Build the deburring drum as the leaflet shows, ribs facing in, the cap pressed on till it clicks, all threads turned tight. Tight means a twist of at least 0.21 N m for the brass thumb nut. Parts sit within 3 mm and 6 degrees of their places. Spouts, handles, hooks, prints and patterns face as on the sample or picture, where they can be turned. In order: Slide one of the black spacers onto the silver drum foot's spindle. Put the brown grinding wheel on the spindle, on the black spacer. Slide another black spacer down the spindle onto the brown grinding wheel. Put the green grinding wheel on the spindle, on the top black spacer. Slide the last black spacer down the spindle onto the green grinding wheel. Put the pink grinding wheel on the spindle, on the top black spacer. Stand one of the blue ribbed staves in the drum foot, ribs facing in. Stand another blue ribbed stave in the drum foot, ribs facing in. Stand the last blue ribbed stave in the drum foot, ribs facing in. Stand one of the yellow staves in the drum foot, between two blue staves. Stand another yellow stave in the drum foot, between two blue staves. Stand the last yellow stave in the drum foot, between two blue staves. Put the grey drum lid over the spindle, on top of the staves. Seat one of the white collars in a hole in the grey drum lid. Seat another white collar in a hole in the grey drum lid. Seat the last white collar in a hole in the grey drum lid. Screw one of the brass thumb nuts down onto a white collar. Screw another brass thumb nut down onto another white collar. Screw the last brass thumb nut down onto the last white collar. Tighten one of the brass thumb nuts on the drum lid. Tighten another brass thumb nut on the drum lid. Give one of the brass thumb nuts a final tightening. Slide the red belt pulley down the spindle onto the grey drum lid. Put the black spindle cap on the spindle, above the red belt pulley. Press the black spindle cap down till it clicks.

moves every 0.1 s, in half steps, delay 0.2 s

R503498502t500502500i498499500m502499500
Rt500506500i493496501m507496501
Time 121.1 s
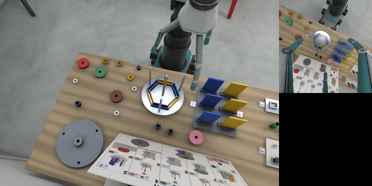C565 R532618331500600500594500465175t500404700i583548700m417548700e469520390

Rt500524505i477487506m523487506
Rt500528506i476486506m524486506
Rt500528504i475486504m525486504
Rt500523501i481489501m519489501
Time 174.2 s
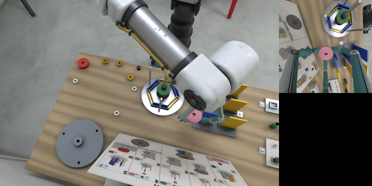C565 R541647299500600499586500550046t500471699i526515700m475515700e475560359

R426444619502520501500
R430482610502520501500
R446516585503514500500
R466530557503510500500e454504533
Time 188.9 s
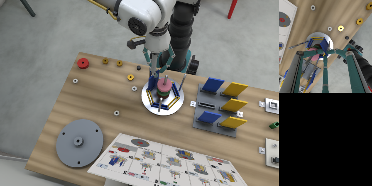C565 R514652342505599490525508597015t500484700i510505696m486508699e432565386

R601394487506500502500i504503502e580436451
R638438479508500503500t500499500i502501501e617452419
R662480477506500505500i501501501
R674524475506502505500
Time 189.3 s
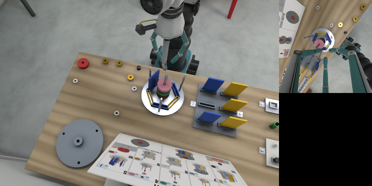C565 R524635340504600492525506597031t500478700i518511699m481511699e438556383

R678550476508502503500
R672566477508502503500
R662570477506500502500
R632558482504500501500
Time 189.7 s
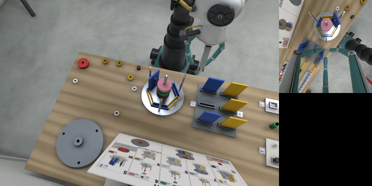C565 R551638336501600497525502597032t500478700i519511699m481511699e463552367

R597540489
R554522494
hold
hold
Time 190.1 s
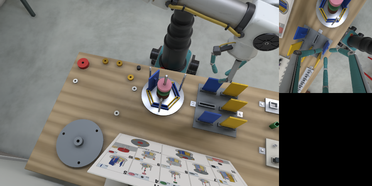C565 R571647333500600501525499597032t500478700i519511699m481511699e486559357

R502498501500500500500
hold
hold
hold
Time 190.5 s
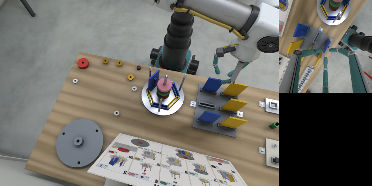C565 R573648333500600500525500597032t500478700i519511699m481511699e488560357

R500514503
R499528504
R498544503
R500548503
R502540501
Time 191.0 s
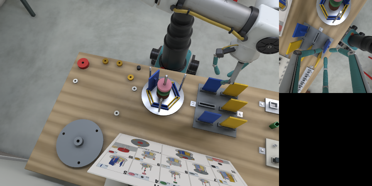C565 R573649333500600500525499597032t500478700i519511699m481511699e488561356

R502530501
R502516501
hold
hold
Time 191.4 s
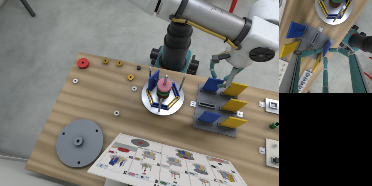C565 R573656333500600501525499597032t500478700i519511699m481511699e489564355

hold
Rt500505501i494496500m506496500
Rt500509499
Rt500510498i494496500m506496500
Rt500510498
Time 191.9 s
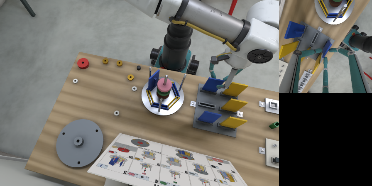C565 R573658333500600501525499597028t500479700i517510700m482510699e489565355

Rt500509499m502499500
Rt500508499
Rt500509498i499499500m502498500
Ri498497499m503496499
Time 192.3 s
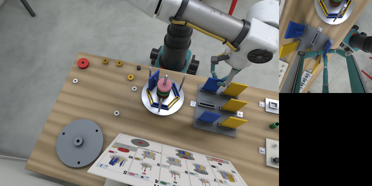C565 R573658333500600501525499597012t500491699i512507700m488508700e489565355

Ri498495499m503494499
Ri498492498m503492498
Ri497491497m504490497
Ri497490497m504489497
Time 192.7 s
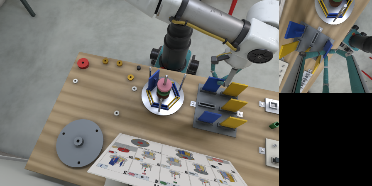C565 R573657333500600501525499597011t500494699i512509700m488509700e489565355

hold
hold
R502482501
R502462501
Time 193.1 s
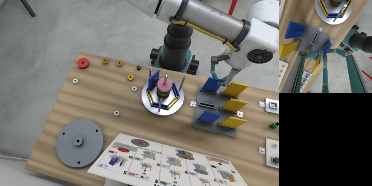C565 R572657333500600501525499597010t500492699i512506699m488506700e489565355

R500422503500498500500
R496388502500490500500
R480358503499466502500
R462344505500440500500
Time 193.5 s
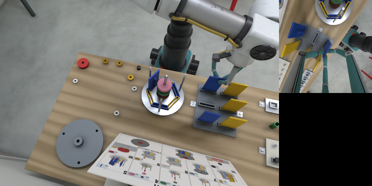C565 R572653333500600501525499597010t500491699i512506699m488506700e488562356

R440344508500408500500
R423352511500384500500
R415380512500370500500e426480531
R413412514499364502500
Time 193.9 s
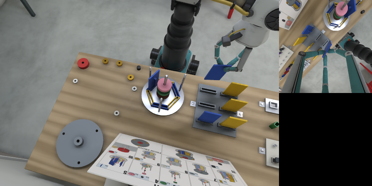C565 R567629334500600500498500600010t500491700i512506699m488505699e482553360

R415450512499362502500
R413478511499362502500
R413496511500362503500
R416510511500364503500
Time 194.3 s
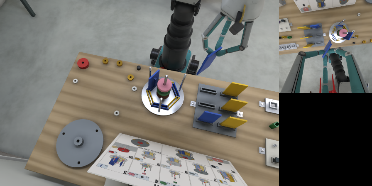C565 R553613335501600500432501573010t500491700i512506699m488505699e470551365

R423536511500376503500
R437568509502396501500
R456606506502428501500e448574507
R476632502502458501500
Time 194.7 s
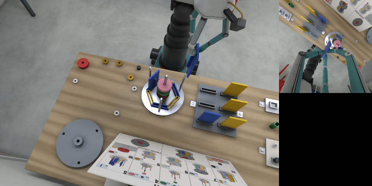C565 R539614337500600500400500507010t500491700i512506699m488505699e458559367

R492644504500480500500
R500640503
R503610502
R502576501
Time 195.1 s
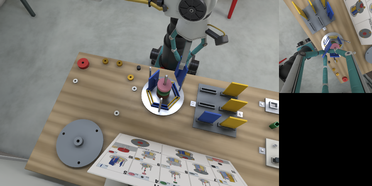C565 R533633338500600501403500475010t500491700i512506699m488505699e451571368

R503540502
hold
hold
hold
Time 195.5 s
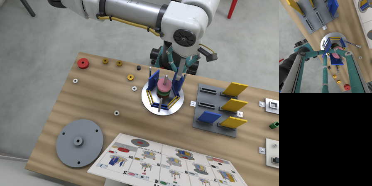C565 R533649338500600501404500473010t500491700i512506699m488505699e450580367

hold
R502500501497500498500
R499504502491498491500
R496508502488498486500
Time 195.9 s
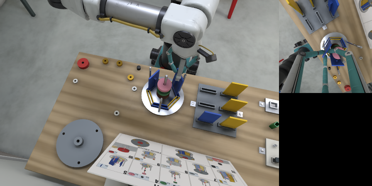C565 R533649338500600500404500474010t500491700i512506699m488505699e449580367

R495512504489498487500
R498512503
R502512501502500497500
R504508501509500501500
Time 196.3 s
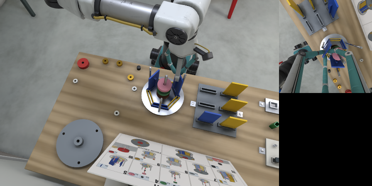C565 R532651337506600495404504473010t500491700i512506699m488505699e445582370

R504506498510500503500
R504508498508500503500
R502510497506500502500
R502512497
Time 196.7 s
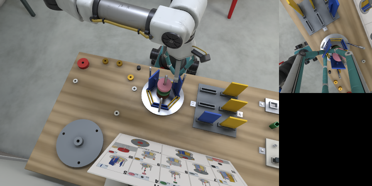C565 R532653338507600498404506473010t500491700i512506699m488505699e445584370

R502512497
R504514498502500501500
R505514496
R504510498502500501500
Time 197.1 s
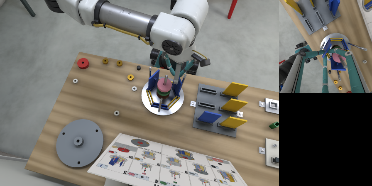C565 R532655337506600501404506473010t500491700i512506699m488505700e446585369

hold
hold
hold
hold
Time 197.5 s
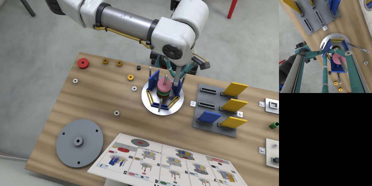C565 R533657337506600502404506473010t500491700i512506699m489505699e447586368

Rt500506498i500501500m500501500
R503498502t500501500i500501500m500501500
R504494501t500499500i501500500m499500500
R504490501t500498500i501499500m499499500
R503478500t500498500i502500500m498499500
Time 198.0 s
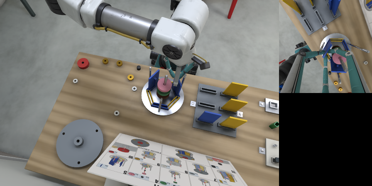C565 R533657337506600502404506473011t500492699i512508699m488507700e447586368

R502464501t500498500i503500500m497500500
R502436501t500491500i506503500m494503500
R503416500t500489500i507504500m493505500
R513414489i504503500m496503500
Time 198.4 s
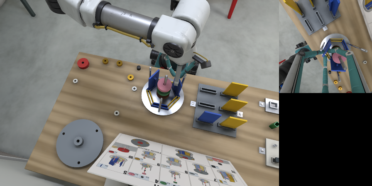C565 R533654337506600502404506473016t500488700i514507699m486507700e447585368

R524432473i501501500
R547458442500500503500e558468468
R565480414499500504500
R581494391498500506500
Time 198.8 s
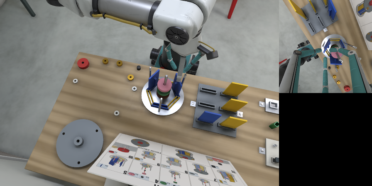C565 R534642335506600501404506473032t500477700i520511699m480511700e449579368

R590504382497500508500
R590522382
R584542390496502505500
R565548414
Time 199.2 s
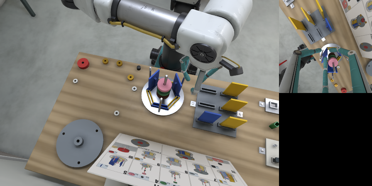C565 R545639319503600502404503473032t500477700i520511699m480511700e465576359

R546546440496502502500
R523528468496500502500
R512514487
hold
